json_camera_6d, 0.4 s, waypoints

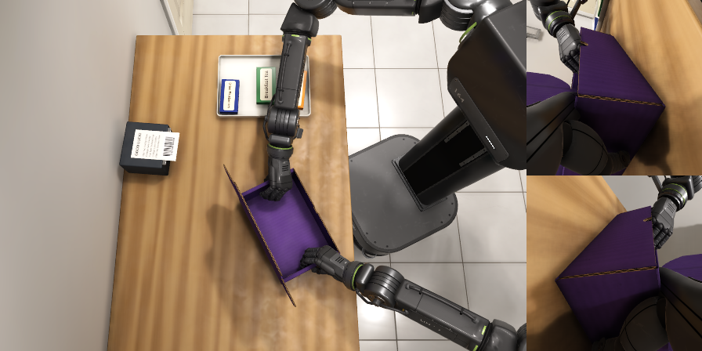R 18 43 1063, -46 53 71, 43 83 -34, 16, tips 12 16 105, 17 43 104, 3 45 105, -11 43 102, -23 43 92. L 123 224 1010, -52 42 74, 52 85 -11, 8, tips 12 -30 104, 17 -48 104, 3 -54 104, -11 -53 102, -23 -55 92. Base. Camera 1056, 0 -26 -96
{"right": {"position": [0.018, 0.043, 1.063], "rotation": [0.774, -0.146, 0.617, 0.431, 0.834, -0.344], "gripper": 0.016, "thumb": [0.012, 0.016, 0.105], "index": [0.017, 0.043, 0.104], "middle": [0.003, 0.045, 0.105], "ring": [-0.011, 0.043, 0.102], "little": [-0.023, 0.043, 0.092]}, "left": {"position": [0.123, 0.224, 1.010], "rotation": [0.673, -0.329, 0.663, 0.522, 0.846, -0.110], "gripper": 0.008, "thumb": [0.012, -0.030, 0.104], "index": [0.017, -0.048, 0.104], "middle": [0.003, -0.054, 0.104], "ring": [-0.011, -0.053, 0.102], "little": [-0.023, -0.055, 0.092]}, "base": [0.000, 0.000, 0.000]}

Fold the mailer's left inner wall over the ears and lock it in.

{"right": {"position": [0.017, 0.047, 1.068], "rotation": [0.769, -0.142, 0.623, 0.433, 0.832, -0.346], "gripper": 0.013, "thumb": [0.013, 0.021, 0.104], "index": [0.017, 0.058, 0.105], "middle": [0.003, 0.057, 0.105], "ring": [-0.011, 0.058, 0.103], "little": [-0.024, 0.057, 0.092]}, "left": {"position": [0.120, 0.228, 1.019], "rotation": [0.666, -0.317, 0.676, 0.518, 0.848, -0.113], "gripper": 0.013, "thumb": [0.013, -0.027, 0.104], "index": [0.017, -0.052, 0.104], "middle": [0.003, -0.056, 0.104], "ring": [-0.011, -0.057, 0.102], "little": [-0.023, -0.058, 0.092]}, "base": [0.000, 0.000, 0.000]}
